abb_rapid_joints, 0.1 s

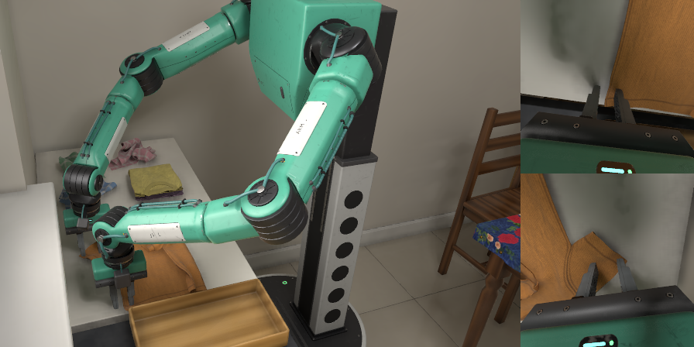R joints 66 0 -105 51 79 -64 -34, 637 37 795, 0 0 -100, 100 1 0, 32. L joints 55 38 -86 80 65 -69 -44, 591 251 794, -1 0 -100, -100 0 1, 24. Torso joints 772. Base. Camera 681 1152 1633, -36 -79 -49, -92 38 7
T_ROB_R: MoveAbsJ [66.4,0.0,-104.6,51.2,79.0,-64.4,-33.7], vmax, fine, tool0;
T_ROB_R: g_MoveTo 31.7;
T_ROB_L: MoveAbsJ [55.0,38.3,-85.6,80.2,65.4,-68.9,-44.4], vmax, fine, tool0;
T_ROB_L: g_MoveTo 23.7;
Set_torso [772.5];
Set_base [0.0,0.0,0.0];

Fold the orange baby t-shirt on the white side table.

T_ROB_R: MoveAbsJ [66.1,-0.3,-104.6,50.5,79.0,-64.3,-34.1], vmax, fine, tool0;
T_ROB_R: g_MoveTo 31.8;
T_ROB_L: MoveAbsJ [54.8,38.1,-85.6,79.8,65.3,-68.6,-44.5], vmax, fine, tool0;
Set_base [0.0,0.1,0.0];
